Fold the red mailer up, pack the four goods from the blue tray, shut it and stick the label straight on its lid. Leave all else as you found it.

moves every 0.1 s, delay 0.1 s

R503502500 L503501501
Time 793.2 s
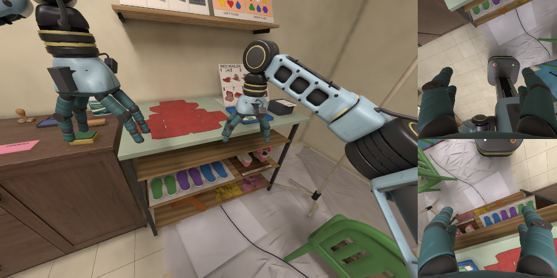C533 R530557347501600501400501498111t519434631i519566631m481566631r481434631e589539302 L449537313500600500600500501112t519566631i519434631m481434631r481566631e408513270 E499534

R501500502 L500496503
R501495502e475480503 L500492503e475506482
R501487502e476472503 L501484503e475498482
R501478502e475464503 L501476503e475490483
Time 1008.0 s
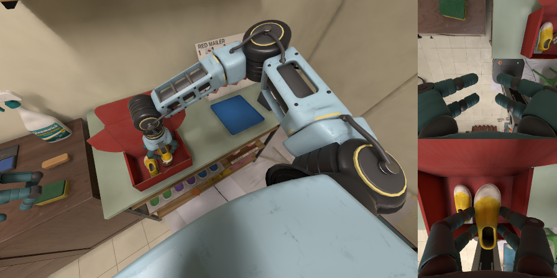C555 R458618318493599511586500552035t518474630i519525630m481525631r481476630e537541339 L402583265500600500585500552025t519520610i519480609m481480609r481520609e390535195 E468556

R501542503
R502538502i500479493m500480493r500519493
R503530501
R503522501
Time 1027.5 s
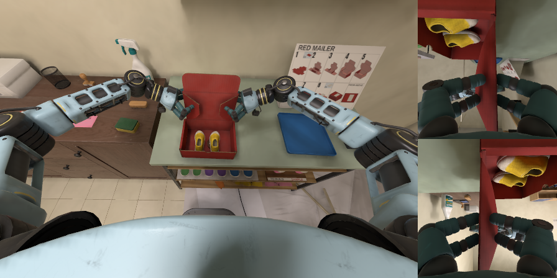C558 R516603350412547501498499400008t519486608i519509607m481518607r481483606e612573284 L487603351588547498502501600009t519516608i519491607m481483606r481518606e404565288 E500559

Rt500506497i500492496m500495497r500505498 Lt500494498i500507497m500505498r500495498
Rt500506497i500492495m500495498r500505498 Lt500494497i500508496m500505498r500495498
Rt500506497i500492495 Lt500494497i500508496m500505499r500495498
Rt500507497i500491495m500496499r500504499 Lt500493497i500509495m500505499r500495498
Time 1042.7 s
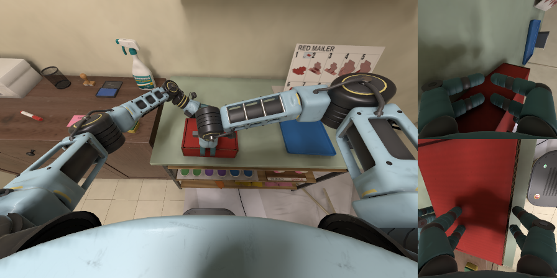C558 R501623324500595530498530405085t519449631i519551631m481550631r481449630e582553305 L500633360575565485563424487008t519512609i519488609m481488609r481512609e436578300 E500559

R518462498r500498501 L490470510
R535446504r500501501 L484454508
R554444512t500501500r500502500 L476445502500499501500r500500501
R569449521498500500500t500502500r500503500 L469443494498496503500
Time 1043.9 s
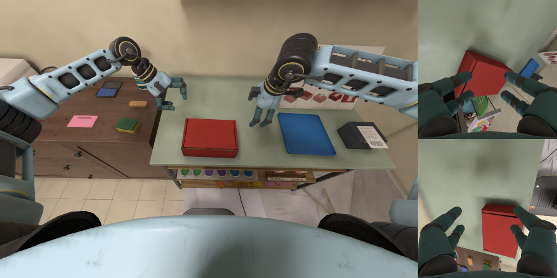C558 R544590338500596526498526404085t519449631i519551631m481551631r481449631e618542283 L467596352547588503571460558055t519536619i519465618m481465619r481535619e402551288 E500559

L467478485483466521500
L480486490
L491493495494490507500
hold
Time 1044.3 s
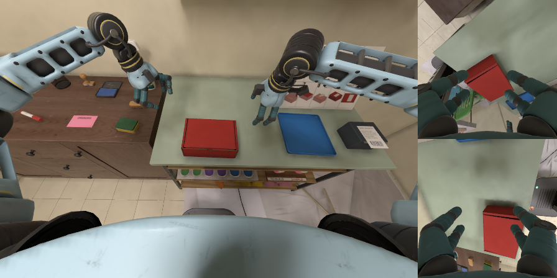C558 R545589338500597526498526403085t519449631i519551631m481551631r481449631e618542282 L456589348528596501551485584059t519538620i519463619m481462620r481538620e401546287 E500559

hold
hold
hold
R503503500 L502503500
R503510500e477499522 L502509500e491508491
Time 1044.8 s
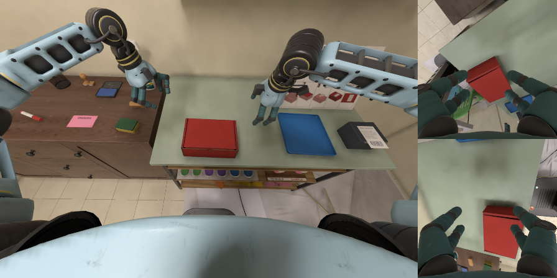C558 R545589338500597526498526403085t519449631i519551631m481551631r481449631e618542282 L455589347526597500550487585059t519538620i519463620m481462620r481538620e401545287 E500559

R503519500e477507522 L502519499e491515491
R502528500e477515522 L502527499e491524491
R502532500e477520522 L502531499e491529491
R502531500e478521522 L502530499e492531491
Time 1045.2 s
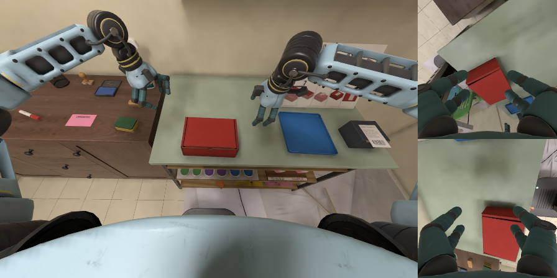C558 R545590338500597526498526403085t519449631i519551631m481551631r481449631e618544283 L455590347526597500550487585059t519538620i519463620m481462620r481538620e401546287 E500559

R503525500e478518521 L502524499e492528492
Re478509521 Le493520492
hold
hold
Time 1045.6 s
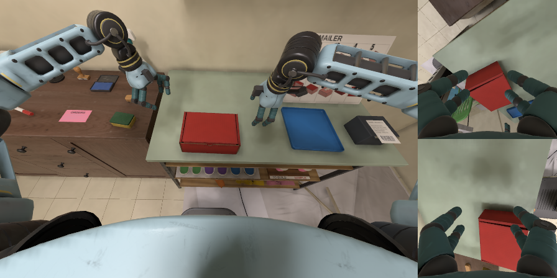C558 R545590338500597526498526403085t519449631i519551631m481551631r481449631e618543283 L455589347526597500550487585059t519538620i519463620m481462620r481538620e401545287 E500559

R502502499
hold
hold
B498499500
B491494500
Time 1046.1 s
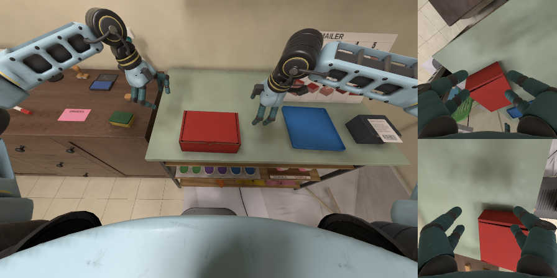C558 R545589338500597526498526403085t519449631i519551631m481551631r481449631e618542282 L455589347526597500550487585059t519538620i519463620m481462620r481538620e401545287 E500559

B480485500
L503499497 B468475500
B458469500
B453465500
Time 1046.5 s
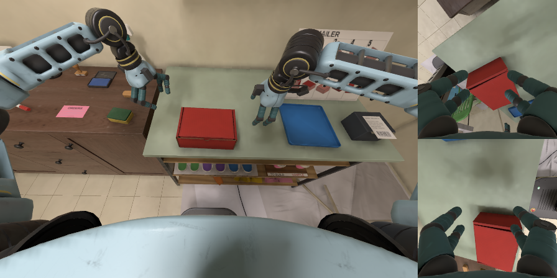C559 R545589337500597525498525403085t519449631i519551631m481551631r481449631e620542279 L455589347526597500550487585059t519538620i519463620m481462620r481538620e403545283 E500559

B453465500
B457468501
B465474501
L496505503 B477483500
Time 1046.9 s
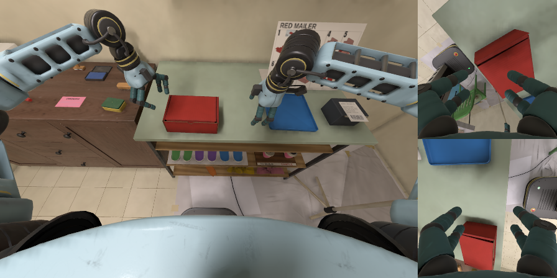C558 R542590339500597526498526403085t519449631i519551631m481551631r481449631e613543285 L453589348526597500550487585059t519538620i519463620m481462620r481538620e397546287 E500559

B490493500
hold
hold
hold
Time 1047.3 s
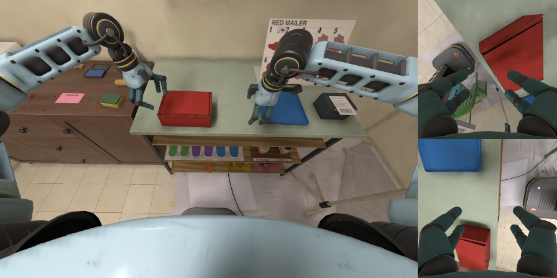C558 R541590340500597525498525403085t519449631i519551631m481551631r481449631e611543287 L451590349526597499550487586059t519538620i519463620m481462620r481538620e396547287 E500559

hold
hold
hold
hold
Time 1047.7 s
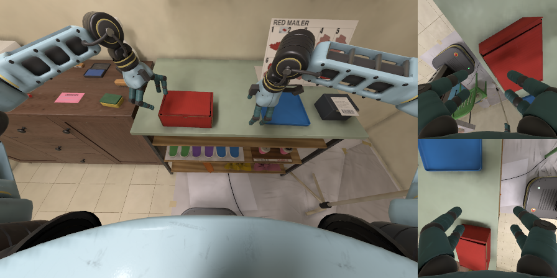C558 R541590339500597526498526403085t519449631i519551631m481551631r481449631e612543286 L451590349526597500550487585059t519538620i519463620m481462620r481538620e396546288 E500559

hold
hold
hold
R502501498 L502500498 E497499
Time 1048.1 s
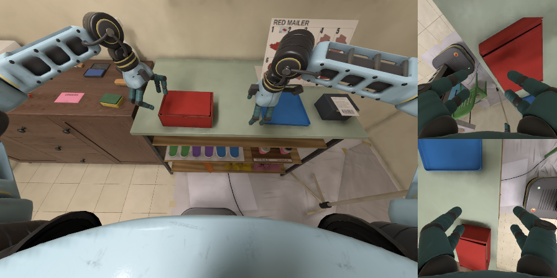C558 R541590339500597526498526403085t519449631i519551631m481551631r481449631e612543286 L452590348526597500550487585059t519538620i519463620m481462620r481538620e396546287 E500559

R501501498 E481491
E451477
E420462
E401453
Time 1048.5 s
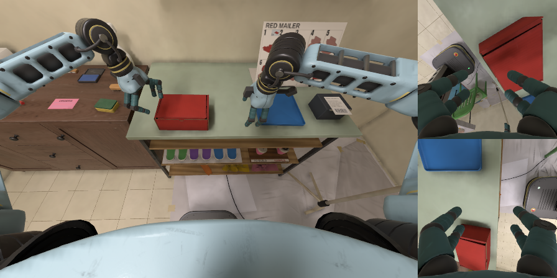C555 R530591342497597525508526404085t519449631i519551631m481551631r481449631e606543296 L440591342526597502541487590059t519538620i519463620m481462620r481538620e391547276 E495556

E403454
E427465
hold
hold
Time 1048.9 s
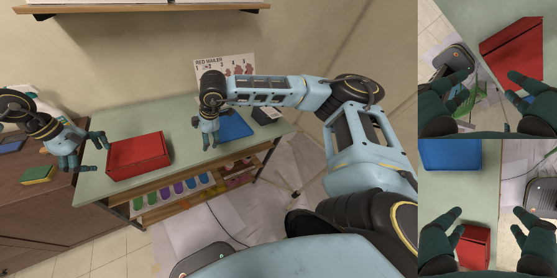C545 R489594343488597523542526413085t519449631i519551631m481551631r481449631e576547329 L405594311523597512506487599059t519538620i519463620m481462620r481538620e383550231 E473546

hold
hold
hold
hold
R505501502
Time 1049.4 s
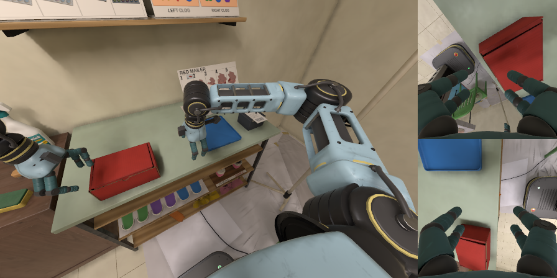C544 R485594343487597522546526415085t519449631i519551631m481551631r481449631e572547331 L402594307523597513502487599059t519538620i519463620m481462620r481538620e384551226 E471545

R520501512
R539500523
R560499537
R575499545
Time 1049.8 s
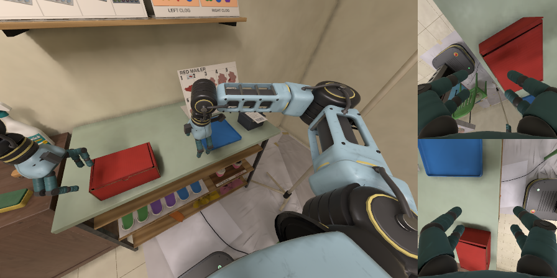C544 R494594348487597522546526415085t519449631i519551631m481551631r481449631e581548328 L402594307523597513502487599059t519538620i519463620m481462620r481538620e384551226 E471545

R584499550503500502500
R587499551508500504500
R588499551514500507500
R589500550518500509500
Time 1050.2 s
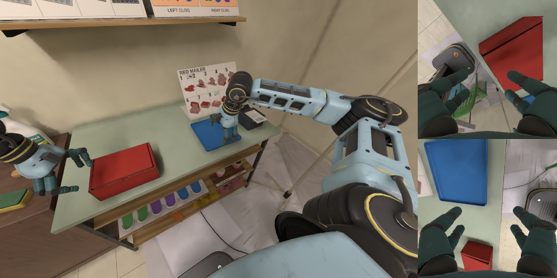C544 R519593364483595528545533417085t519449631i519551631m481551631r481449631e600553316 L402594307523597513502487599059t519538620i519463620m481462620r481538620e383551226 E471545

R590500550521500510500
R590502550523499511500
R590507549523499511500e529511448 Le498500494
R590514547523499512500e522512453
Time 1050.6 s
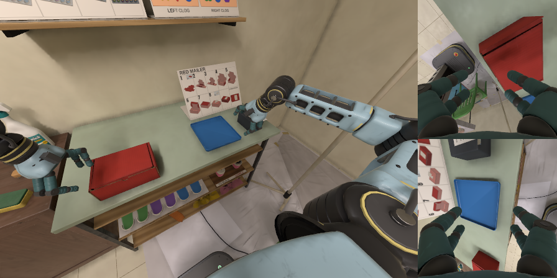C544 R546593380472583548540555427085t519449631i519551631m481551631r481449631e614556297 L402594307523597513502487599059t519538620i519463620m481462620r481538620e383551227 E471545

R589525542524500512500e516513459
R587536537523500513500e511513467
R579541531521500511500e507513475
R567539525518501509500e503515485
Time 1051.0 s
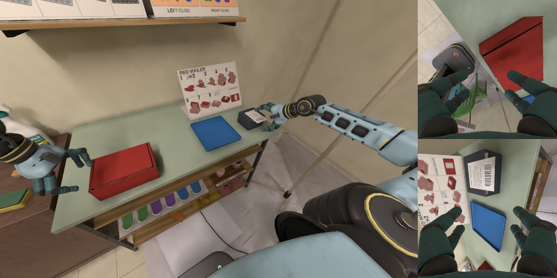C544 R572601393462566565532575443085t519449631i519551631m481551631r481449631e618560286 L402594307523597513502487599059t519538620i519463620m481462620r481538620e383551227 E471545

R546528517
R526517510507501503500
hold
hold
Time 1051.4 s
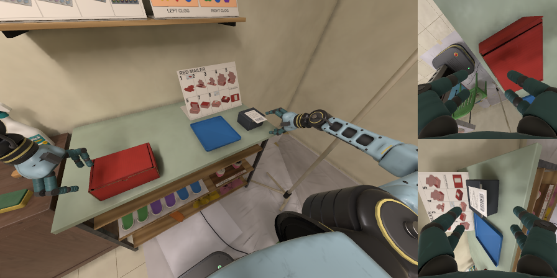C544 R582607397460557572528582451085t519449631i519551631m481551631r481449631e618564285 L402594307523597513502487599059t519538620i519463620m481462620r481538620e383551226 E471545

hold
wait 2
Rt500498500i500502500m500502500r500498500
Rt500493501i500507501m500507501r500493501
Rt500488501i500512501m500512501r500488501
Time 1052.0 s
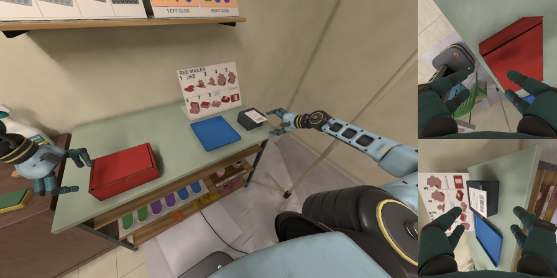C544 R582607397460556572528583451087t519449631i519552631m481552631r481449631e618565285 L402594307523597513502487599059t519538620i519463620m481462620r481538620e383551227 E471545

Rt500487500i500513500m500513500r500487500
Rm500509499
Rr500495499
hold
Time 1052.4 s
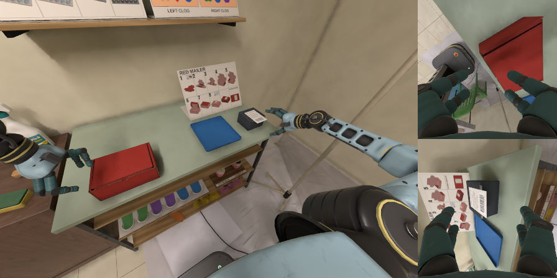C544 R582607397460556572528583451111t519434631i519566631m481565631r481435631e618565285 L402594307523597513502487599059t519538620i519463620m481462620r481538620e383551227 E471545

hold
R501507506t500506500i500494500m500494500r500506500
R500511509500500501500t500512500i500488500m500488500r500512500
R498514513500501501500i500488500m500488500r500512500
R497517516t500511500i500489500m500489500r500511500
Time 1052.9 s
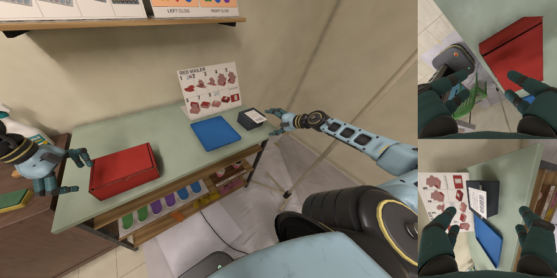C544 R582609399460556572527583451096t519444632i519557631m481556631r481444631e617564287 L402594307523597513502487599059t519538620i519463620m481462620r481538620e383551227 E471545

R492521523t500511500i500489500m500489500r500511500
R489524532t500511500i500489500m500489500r500511500
R487522535499501501500t500510500i500489500m500489500r500511500
R488518535t500511500i500489500m500489500r500511500
